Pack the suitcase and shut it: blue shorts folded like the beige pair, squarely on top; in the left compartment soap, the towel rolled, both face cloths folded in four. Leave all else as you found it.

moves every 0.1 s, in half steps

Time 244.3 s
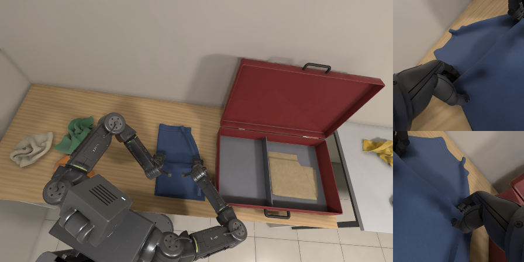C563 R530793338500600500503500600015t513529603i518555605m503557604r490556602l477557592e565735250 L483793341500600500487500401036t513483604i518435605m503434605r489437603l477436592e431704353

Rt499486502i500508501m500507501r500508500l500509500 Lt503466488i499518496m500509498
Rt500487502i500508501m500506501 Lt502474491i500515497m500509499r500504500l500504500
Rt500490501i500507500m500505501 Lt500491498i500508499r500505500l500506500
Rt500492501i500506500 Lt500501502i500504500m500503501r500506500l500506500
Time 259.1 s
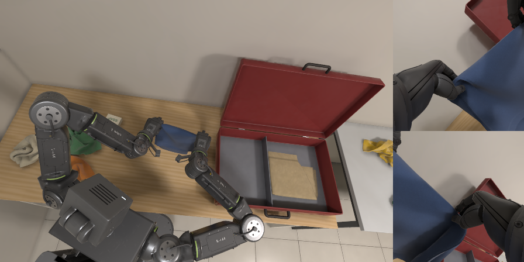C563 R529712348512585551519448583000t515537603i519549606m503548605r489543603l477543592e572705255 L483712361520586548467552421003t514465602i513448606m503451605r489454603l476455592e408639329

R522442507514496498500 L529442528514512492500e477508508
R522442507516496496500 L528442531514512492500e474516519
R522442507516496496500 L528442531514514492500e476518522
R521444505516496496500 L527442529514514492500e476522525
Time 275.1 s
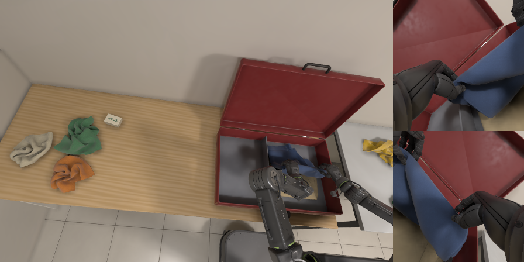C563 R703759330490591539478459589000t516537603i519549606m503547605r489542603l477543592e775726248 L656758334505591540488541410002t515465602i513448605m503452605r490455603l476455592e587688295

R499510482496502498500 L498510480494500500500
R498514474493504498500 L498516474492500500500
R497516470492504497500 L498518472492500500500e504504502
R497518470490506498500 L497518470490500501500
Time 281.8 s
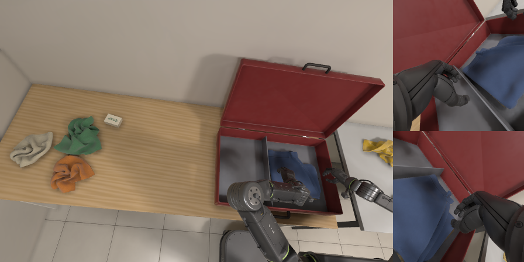C563 R703751318498600508472492596016t513526604i517554605m503555605r489556602l477558592e776715252 L638744312503600508473509404040t512487604i518434605m503434605r489434602l476432591e561673277

hold
hold
hold
hold
R476514527500504500500t500502500i500498500m500498500r500498500l500497500
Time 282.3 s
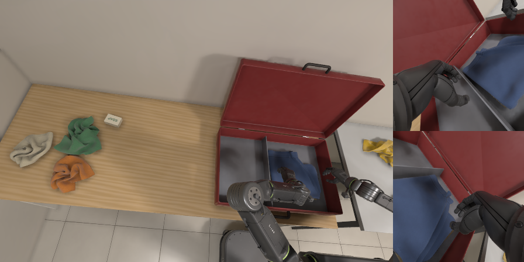C563 R704751318498600508472491596020t513523604i517556605m503555605r489556602l477558592e776714252 L638743312503600508473509404040t512487604i518434605m503434605r489434602l476432591e561673277

R455528558503510500500t500503500m500499500r500497500
R436542584503514500500t501513496i500493498m500497499l500497500
R428544593506514500500t500501500i500499500m500499500
R425544593506514500500t501510497i500494498m500497499
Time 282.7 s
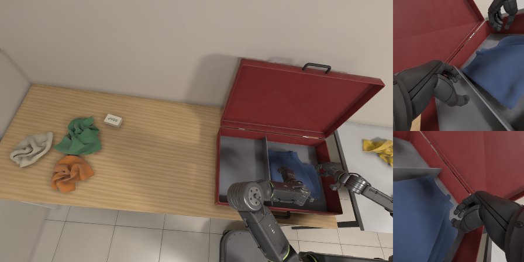C563 R696756330498600509478491597008t513531602i517551604m503553605r489553602l477555592e767720263 L638744312503600508473509404040t512487604i518434605m503434605r489434602l476432591e561673277

R425544593506514500500t499495502i500502501m500500501e405530574
R425546593506516500500t500503500i500498500m500499500e398528569
R427546592506516500500t501511496i500494498m500496499e397524562
R430546586507516502500t500496501i500502501m500501500e394526554 L499498499
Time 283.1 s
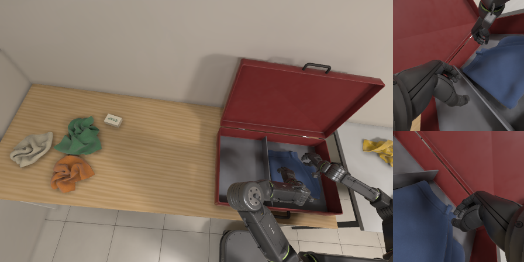C563 R684764345499599511486489598005t513533603i517549604m503551605r489553602l477555592e751724274 L638743312503600508473509404040t512487604i518434605m503434605r489434602l476432591e561673277

R436546578507514502500m500501501e401524543
R448548564506510500500
R460550548
R472552531
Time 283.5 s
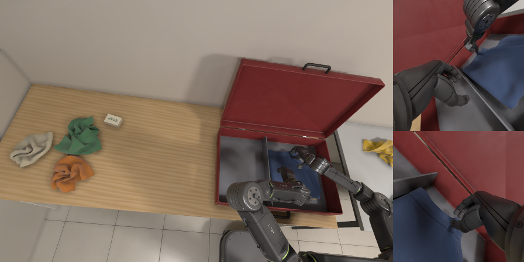C563 R675772357499599513492487599013t513527604i517553606m503552606r489553602l477555592e737728280 L638743312503600508473509404040t512487604i518434605m503434605r489434602l476432591e561673277

R479552522
R489552515
R497546511
R508536509
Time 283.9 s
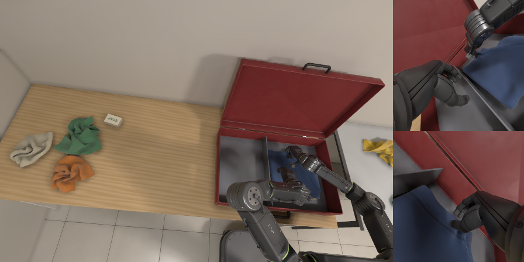C563 R673780360499599513492487599014t513526604i517553606m503552606r489553602l477555592e731731281 L638743312503600508473509404040t512487604i518434605m503434605r489434602l476432591e561673277

R517526504
R528516501
R537508499
R540504499
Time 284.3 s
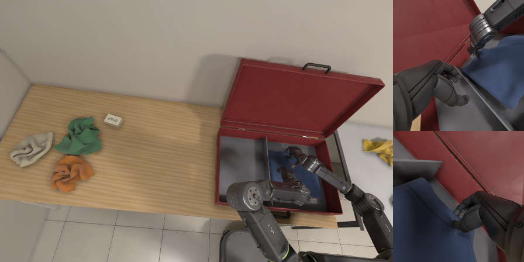C563 R676784361499599514492486599014t513526604i517553606m503552606r489553602l477555592e733733279 L638743312503600508473509404040t512487604i518434605m503434605r489434602l476432591e561673277

R541502497
R540502496e527494494
R540500496
R538500497
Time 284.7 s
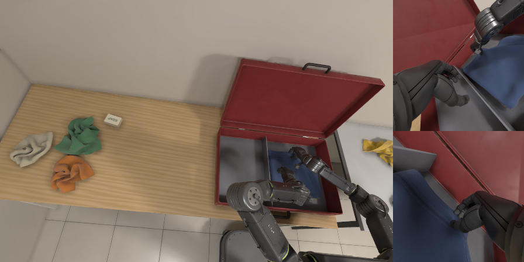C563 R682784361499599514492486599014t513526604i517553606m503552606r489553602l477555592e737732278 L638743312503600508473509404040t512487604i518434605m503434605r489434602l476432591e561673277

R538500497
R537500496
R537500496
R537500496
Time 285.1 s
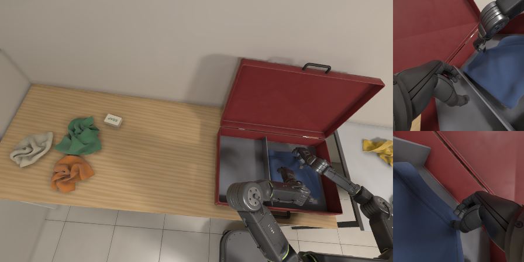C563 R688785361499599514492486599014t513526604i517553606m503552606r489553602l477555592e742732276 L638743312503600508473509404040t512487604i518434605m503434605r489434602l476432591e561673277

R537500496
R534498496
R531494496
R524486494
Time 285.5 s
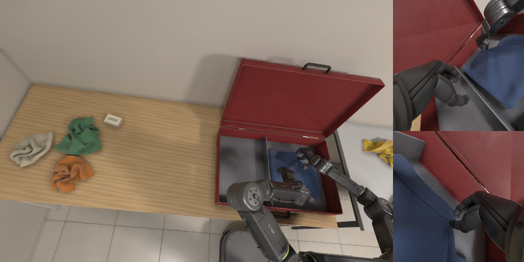C563 R694785360499599514492486599014t513526604i517553606m503552606r489553602l477555592e745732274 L638743312503600508473509404040t512487604i518434605m503434605r489434602l476432591e561673277

R521478494
R517470492
R513464491
R511460485
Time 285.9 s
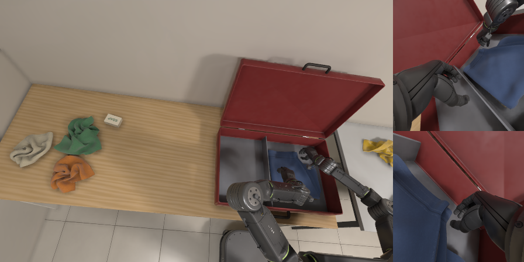C563 R697781359499599514492486599014t513526604i517553606m503552606r489553602l477555592e749730273 L638743312503600508473509404040t512487604i518434605m503434605r489434602l476432591e561673277

R509456478t499497501i500502500m500503500r500503500l500503500e526478493
R510452461499498501500t499492501i500508500m500508500r500508500l500508500e534476487
R511448447497496500500t500487500i500513500m500512500r500512500l500512500e545472481
R510444431497492500500t500487500i500513500m500513500r500510500l500512500e551474472
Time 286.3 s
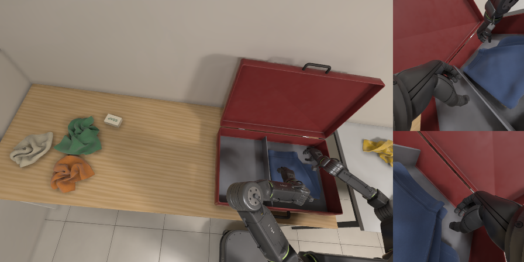C563 R698773354499599514491486599027t512520605i517560606m503559606r489560602l477562592e754726271 L638743312503600508473509404040t512487604i518434605m503434605r489434602l476432591e561673277

R510440420496492498500r500509500l500509500e554470470
R509438413494490500500
R508438411494492500500
R508436411494490500500
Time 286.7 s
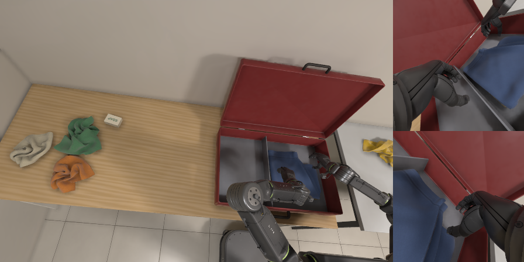C563 R700764342499599512487488598045t513511605i517568606m503568606r489568602l477571592e763722266 L638743312503600508473509404040t512487604i518434605m503434605r489434602l476432591e561673277

R508438411494490500500
R508438411494490500500
R509440415494492500500
R505456438
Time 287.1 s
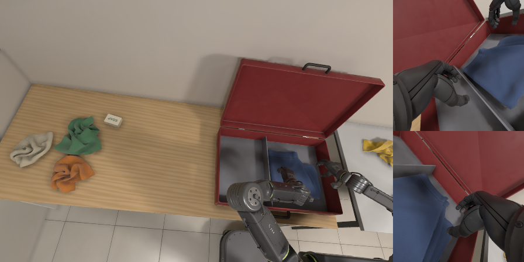C563 R701754328498599510482490598045t513510605i517568606m503568606r489569602l477571592e770717259 L638743312503600508473509404040t512487604i518434605m503434605r489434602l476432591e561673277

hold
hold
hold
R500498497
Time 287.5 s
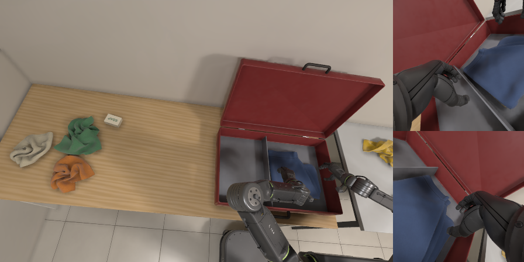C563 R701751323498600509481491598045t513510605i517568606m503568606r489569602l477571592e772716258 L638743312503600508473509404040t512487604i518434605m503434605r489434602l476432591e561673277

hold
B500501500
B500504500
B500508500
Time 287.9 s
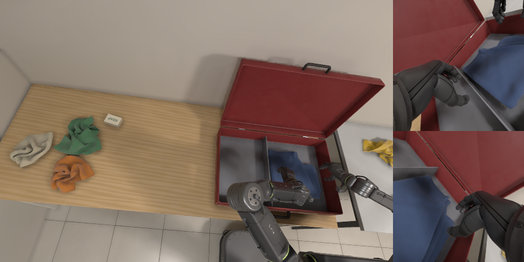C563 R701751323498600508481491598045t513510605i517568606m503568606r489569602l477571592e771716258 L638743312503600508473509404040t512487604i518434605m503434605r489434602l476432591e560673277

B501513500
L496500498 B501518500
B501523500
B502527500
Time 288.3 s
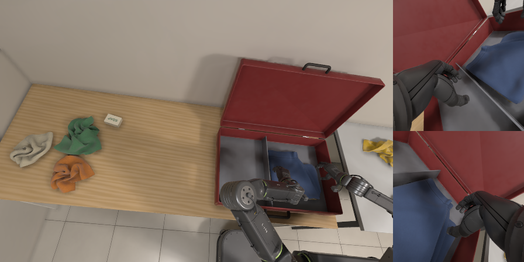C563 R694751324498600508481491598045t513510605i517568606m503568606r489569602l477571592e764716259 L631743313503600508473509404040t512487604i518434605m503434605r489434602l476432591e553673278

B502531500
B502535500
B502539500
B503543500
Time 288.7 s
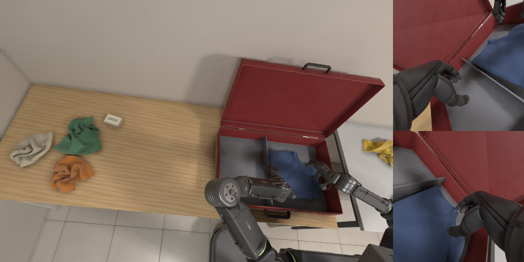C563 R680751326498600508481491598045t513510605i517568606m503568606r489569602l477571592e750716261 L617743315503600508473509404040t512487604i518434605m503434605r489434602l476432591e539673280

B503547501
B503550501
B503553500
B503557500
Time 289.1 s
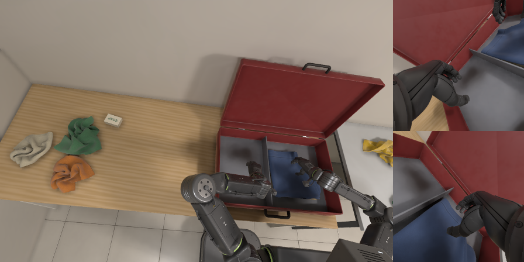C563 R659751329498600508481491598045t513510605i517568606m503568606r489569602l477571592e729716264 L596743318503600508473509404040t512487604i518434605m503434605r489434602l476432591e518673283

B503560500
B503563500
B503566500
B504568501
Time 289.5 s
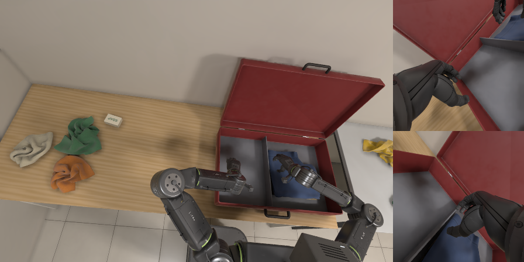C563 R633751333498600508481491598045t513510605i517568606m503568606r489569602l477571592e703716267 L570743322503600508473509404040t512487604i518434605m503434605r489434602l476432591e492673286

B504570501
B504571500
B504573500
B504575500
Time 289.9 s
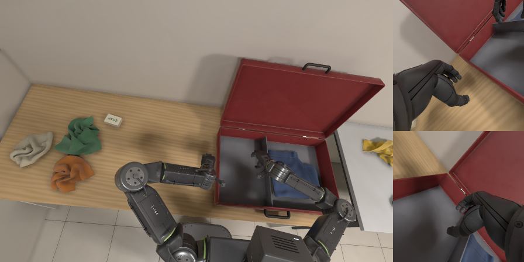C563 R603751337498600508481491598045t513510605i517568606m503568606r489569602l477571592e673716271 L540743326503600508474509404040t512487604i518434605m503434605r489434602l476432591e462673290

B504576500
B505576500
B505577501
B504577501
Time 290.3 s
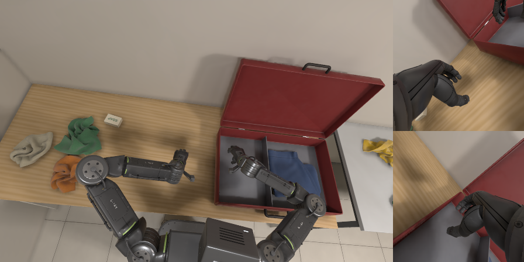C563 R571751341498600508480491598045t513510605i517568606m503568606r489569602l477571592e641716276 L507743330503600508474509404040t512487604i518434605m503434605r489434602l476432591e430673294

B504577500
B504577500
B504576500
B504575501
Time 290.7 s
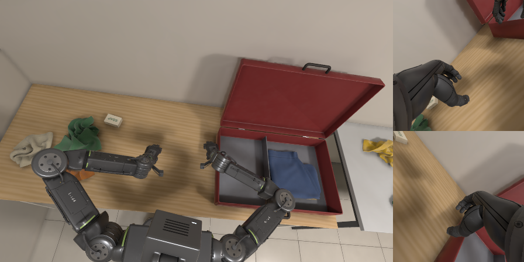C563 R538751345498600508480491598045t513510605i517568606m503568606r489569602l477571592e609716280 L475743334503600508474509404040t512487604i518434605m503434605r489434602l476432591e398673298

B504574500
B504573500
B504571500
B504569501
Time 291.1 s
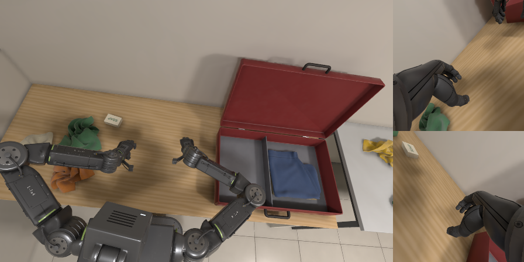C563 R508751349498600508480491598045t513510605i517568606m503568606r489569602l477571592e579716284 L444743338503600508474509404040t512487604i518434605m503434605r489434602l476432591e367673302

B504567500
B504564500
B504561500
B503559501
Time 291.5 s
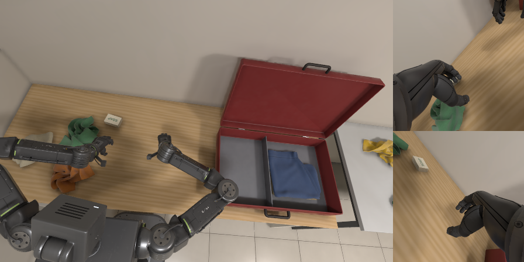C563 R480751353498600508480492598045t513510605i517568606m503568606r489569602l477571592e552716288 L417743342503600508474509404040t512487604i518434605m503434605r489434602l476432591e340673306

B503556500
B503553500
B503549500
B502545500
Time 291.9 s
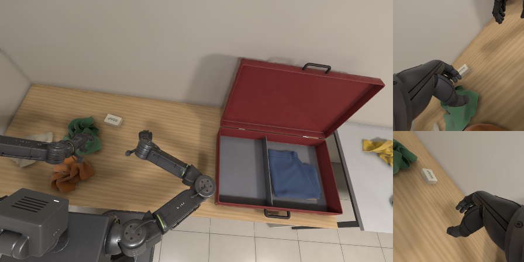C563 R458751356498600508480491598045t513510605i517568606m503568606r489569602l477571592e529716291 L395743345503600508474509404040t512487604i518434605m503434605r489434602l476432591e318673309

B502541500
B502537500
B502533501
B502529501
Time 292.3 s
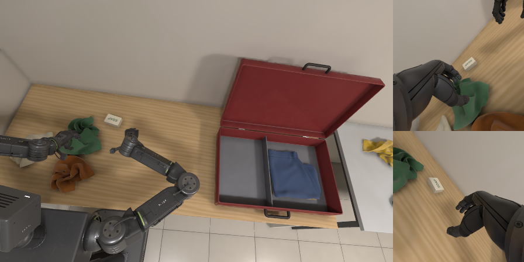C563 R442751358498600508480491598045t513510605i517568606m503568606r489569602l477571592e513716293 L379743347503600508474509404040t512487604i518434605m503434605r489434602l476432591e302673311

B502525500
B501521500
B501516500
B500511500
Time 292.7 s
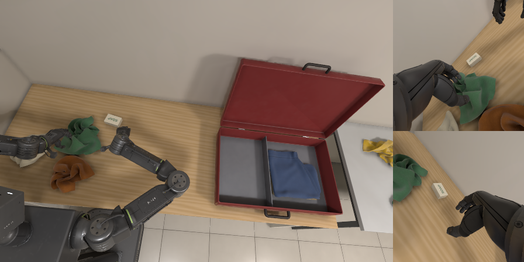C563 R433751359498600508480492598045t513510605i517568606m503568606r489569602l477571592e504716294 L369744348503600508474509404040t512487604i518434605m503434605r489434602l476432591e293673312

B500507500
hold
hold
hold
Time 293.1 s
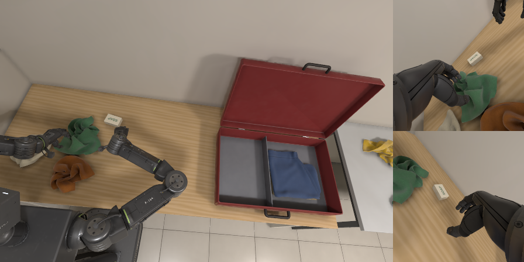C563 R431751360498600508480491598045t513510605i517568606m503568606r489569602l477571592e502716294 L368743348503600508474509404040t512487604i518434605m503434605r489434602l476432591e291673312

R483512526499508501500t500497500i500503500m500503500r500503500l500503500
R464526552497516500500t500491500i500509500m500509500r500508500l500505499e448510556
R449538574496522498500t500486500i500514500m500514500r500514500l500509498e430504575
R444542584496526498500t500484499i500513500m500516500r500516500l500511496e419494580
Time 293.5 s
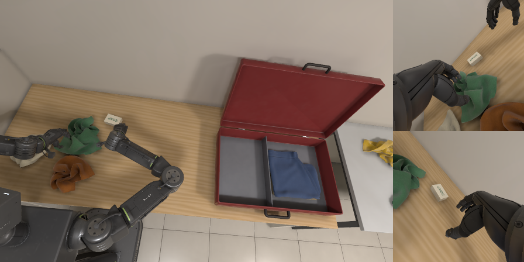C563 R427754366498600507486493599060t512503605i517576606m503576606r489576602l477576591e496717301 L368743348503600508474509404040t512487604i518434605m503434605r489434602l476432591e291673312

R443542585497526500500t500489499r500511500e413492577
R444540587497526500500i500505499l500506497e409496570
R444540584497526500500
R446542586497526500500
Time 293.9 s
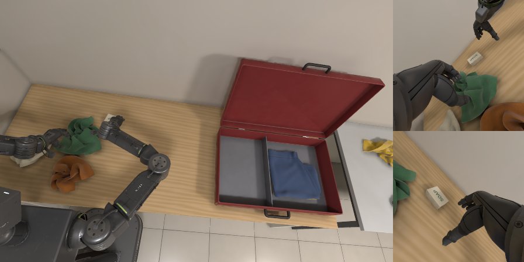C563 R419761380499600504501496600081t512492604i517585605m503587606r489587602l477585588e482716313 L368743348503600508474509404040t512487604i518434605m503434605r489434602l476432591e291673312

R443542585497526500500
R446544586497526500500
R446544580497526500500
R452546574497526500500
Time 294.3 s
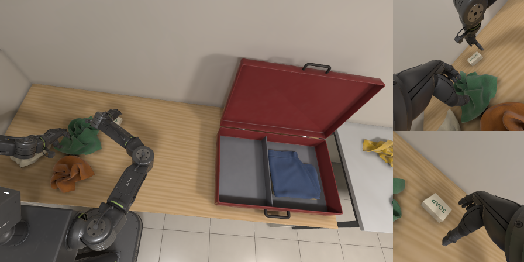C563 R410768395500600500515500599081t512492604i517586605m503587606r489587602l477585588e464719321 L368743348503600508474509404040t512487604i518434605m503434605r489434602l476432591e291673312

R459548559500522500500
R468550548501518499500
R477552534503514500500
R483554523503510500500
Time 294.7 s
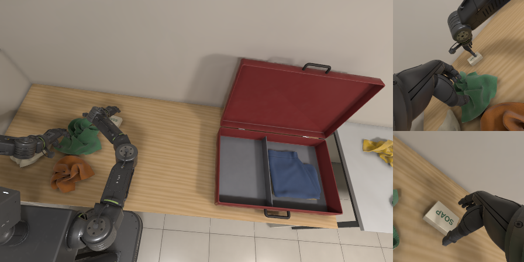C563 R404777404500600499526501596081t512492604i517586605m503587606r489587602l477585588e447722323 L368743348503600508474509404040t512487604i518434605m503434605r489434602l476432591e291673312

R491554514503508500500
R494554508
R498554504
R500550500
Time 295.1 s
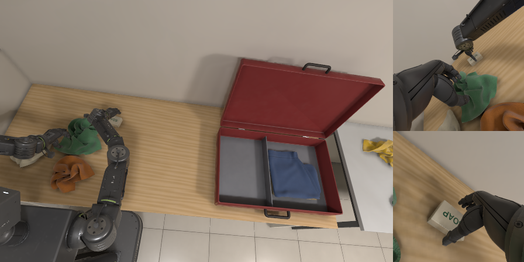C563 R403786406500600500530500596081t512492604i517586605m503587606r489587602l477585588e439726322 L368743348503600508474509404040t512487604i518434605m503434605r489434602l476432591e291673312

R500536497
R502520496
hold
hold
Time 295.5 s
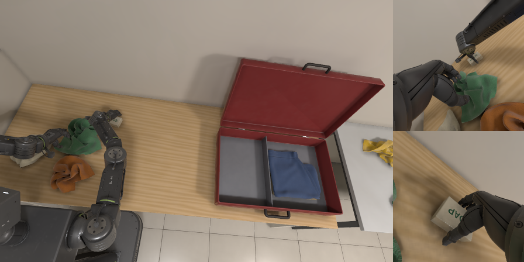C563 R402790406500600500530500596081t512492604i517586605m503587606r489587602l477585588e436728321 L368743348503600508474509404040t512487604i518434605m503434605r489434602l476432591e291673312

hold
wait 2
R504498496
hold
hold
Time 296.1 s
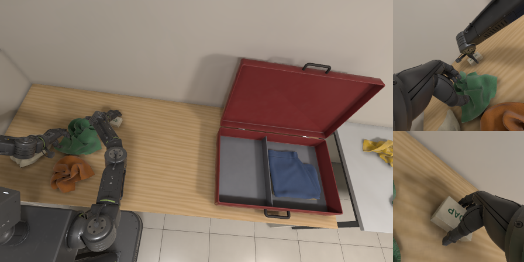C563 R403791406500600500530500596081t512492604i517586605m503587606r489587602l477585588e436728321 L368743348503600508474509404040t512487604i518434605m503434605r489434602l476432591e291673312

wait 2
Rt500507500i500493500m500496499r500495500l500495502
R503496497t500512500i500487500m500490499r500489500l500490504
Rt500513500i500487500m500489499r500488500l500489504
Rt500511500i500495500m500488500r500488500l500495501
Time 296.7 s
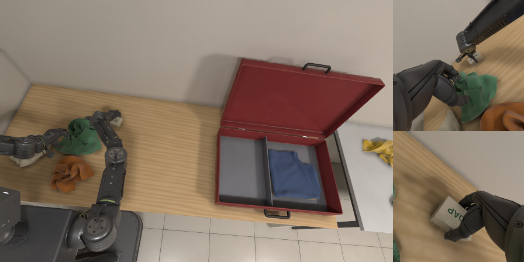C563 R403790406500600500530500596062t513503604i517575605m503579605r489578602l478574592e437728321 L368743348503600508474509404040t512487604i518434605m503434605r489434602l476432591e291673312

Rt500506500i500495500m500494500r500495500l499500500
Rt500501500m500495500r500496500l499504499
Rt500508500i500496500m500499500r500499500
Rt500521498i500490500m500496500r500498500l500502499
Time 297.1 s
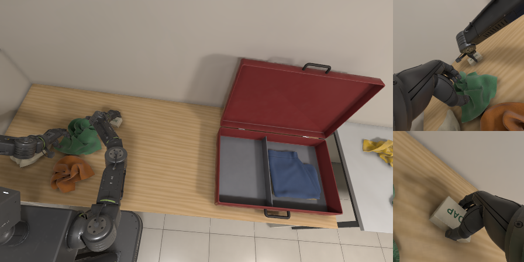C563 R403790406500600500530500596055t513504604i517572605m503572605r489572602l477574592e437728321 L368743348503600508474509404040t512487604i518434605m503434605r489434602l476432591e291673312

Rt502534494i500485499m500494499r500496500
Rt502535492i500482498m500492499l500499500
Rt502534492i500480498m501490499l500498500
Rt501531493i500481498
Rt501527495i500483499m501491499
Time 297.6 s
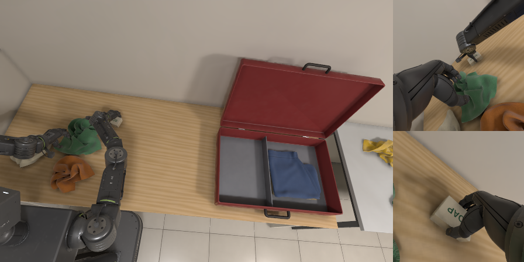C563 R403790406500600500530500595052t514508605i518572605m504573605r489573602l477573592e437728321 L368743348503600508474509404040t512487604i518434605m503434605r489434602l476432591e291673312

Rt500522497i500486499m500494499r501497500l500499500
Rt499516498i500490499m500495499r501498500
Rt499512499i500492500m500497500r500499500
Rt499510499i500493500
Rr500498500
R502494496t499517498i500490499m500495499r500497500
R503476494t500527496i499485499m500492499r500496500l500499500
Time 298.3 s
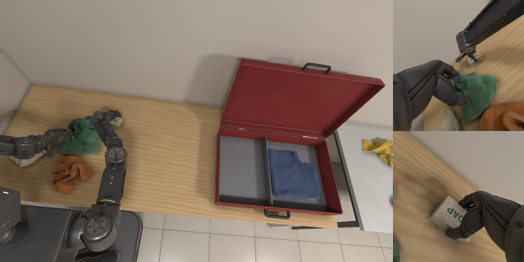C563 R403790406500600500530500596053t513506604i518572605m503573605r489573602l477572592e437728321 L368743348503600508474509404040t512487604i518434605m503434605r489434602l476432591e291673312

R507452493t501530495i499483499e529476511
R515436489t501529495m500492499
R526432484t501527495i500484498l500498500
R541438473
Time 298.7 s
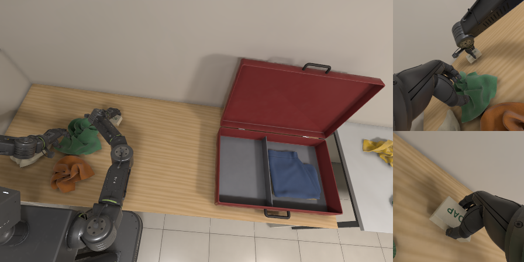C563 R405781405500600501530499596052t513507605i517572605m503572605r489572602l477572591e444724323 L368743348503600508474509404040t512487604i518434605m503434605r489434602l476432591e291673312

R555446465i500485498
R571454456t500526496i500486499m500493499
R581458450499502501500t500522497i500488499m500494499l500498500
R590462444t499518498i500490499m501495499e610480475
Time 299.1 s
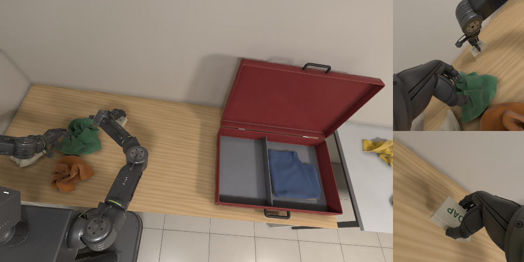C563 R416774398500600501530499595053t513507605i517572605m503572605r489572602l477571591e460722321 L368743348503600508474509404040t512487604i518434605m503434605r489434602l476432591e291673312

R596466442t499516499i500491500m501496500r501498500e610462472
R597468440499502499500t498514499i500492500e608452466
R599468439t499516499i500491500e601450462
R597468437497502500500t500524497i500488499m500494499r500497500l500498501e597454454
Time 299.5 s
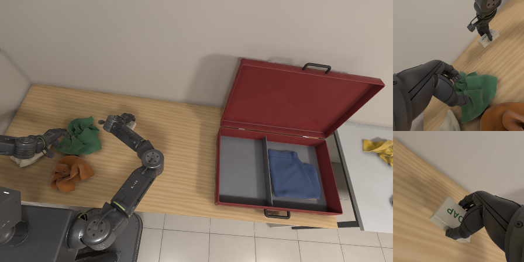C563 R431769389500600501531499595053t513506605i517572605m504572605r490572602l477571591e478715316 L368743348503600508474509404040t512487604i518434605m503434605r489434602l476432591e291673312

R596468439t501531494i500484498m500493498l500497501
R597468440499504501500t501532493m500492498r500496499
R597468440l500499500
R597468440t500530494m500493499
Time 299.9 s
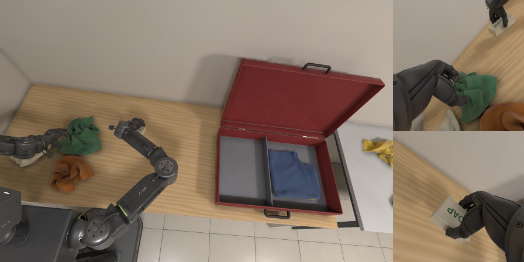C563 R447764380500600501532499595052t514507604i518572605m503572605r490572602l477571592e493711306 L368743348503600508474509404040t512487604i518434605m503434605r489434602l476432591e291673312

R599470439497502500500t499527496i500485499
R599472439t499521497i500488499m500495499
R599474439t499517499i500491500m500496500r500498500l501499500e566480415
R600476438500502500500t498513499i500493500m500497500e559478413
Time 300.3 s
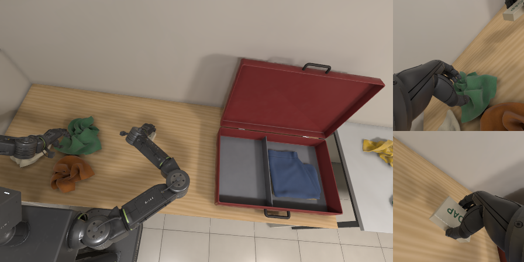C563 R462760370500600500533500594053t513506605i518572605m503572605r489572602l477571591e505708293 L368743348503600508474509404040t512487604i518434605m503434605r489434602l476432591e291673312

R603480438t498511499i500494500m500498500
R606482438t499517498i500491499m500496499
R606486438t500526496i500487499m500494499r500496500l500498500
R606488438497502500500t501532494i500484498m500492499
